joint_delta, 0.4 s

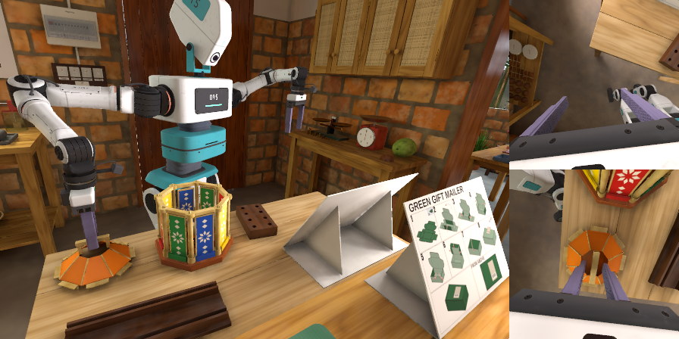R joints 80 123 -103 121 -96 69 -64, 178 -537 87, 0 0 -100, 89 -46 -1, 40. L joints -15 109 29 117 -67 93 -145, 350 375 300, 0 0 -100, 0 -100 0, 128. Torso joints 367. Base. Camera 849 -808 538, -48 80 -35, 84 53 6

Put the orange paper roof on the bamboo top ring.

R500503499504496495501460 L500501500500500500500500 B500500500
